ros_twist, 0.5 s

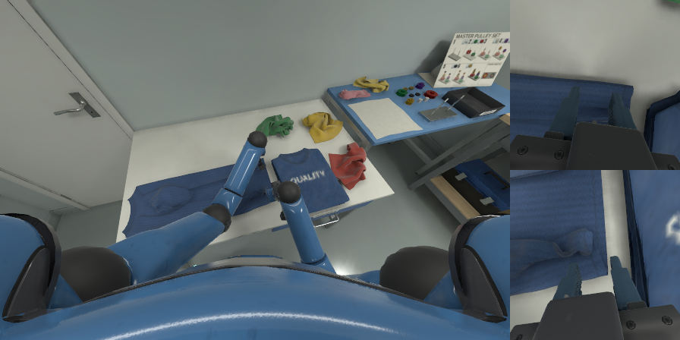R 427 -82 873, 41 11 -90, 32 -95 3, 40. L 627 14 880, 37 10 -92, 18 -98 -4, 40. Base. Head 0 57. Camera 100 0 1572, 54 0 -84, 0 -100 0

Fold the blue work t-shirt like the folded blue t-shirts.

right_twist: {linear: {x: -0.001, y: 0.006, z: -0.026}, angular: {x: 0.04, y: 0.03, z: -0.10}}
right_gripper: {position: 0.040}
left_twist: {linear: {x: 0.031, y: -0.072, z: -0.040}, angular: {x: -0.05, y: -0.01, z: 0.14}}
left_gripper: {position: 0.040}
cmd_vel: {linear: {x: 0.000, y: 0.000}, angular: {z: 0.000}}
head: {pan: 0.00, tilt: 0.00}
